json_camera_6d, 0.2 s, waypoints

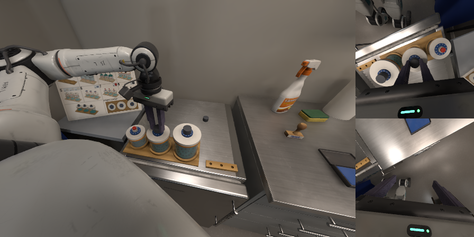R 442 191 138, 0 74 67, 69 49 -54, 128. L -82 35 476, 0 74 67, -90 -29 32, 32. Base. Head 40 42. Camera 480, 0 -74 -67
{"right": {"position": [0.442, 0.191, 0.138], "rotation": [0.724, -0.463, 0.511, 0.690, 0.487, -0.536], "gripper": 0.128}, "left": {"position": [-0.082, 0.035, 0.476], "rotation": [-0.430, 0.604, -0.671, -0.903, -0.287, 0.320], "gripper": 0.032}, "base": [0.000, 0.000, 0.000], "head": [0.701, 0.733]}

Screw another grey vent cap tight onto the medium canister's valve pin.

{"right": {"position": [0.443, 0.191, 0.138], "rotation": [0.724, -0.462, 0.512, 0.689, 0.486, -0.537], "gripper": 0.128}, "left": {"position": [-0.082, 0.041, 0.481], "rotation": [-0.949, 0.210, -0.234, -0.315, -0.635, 0.705], "gripper": 0.020}, "base": [0.000, 0.000, -0.001], "head": [0.683, 0.733]}
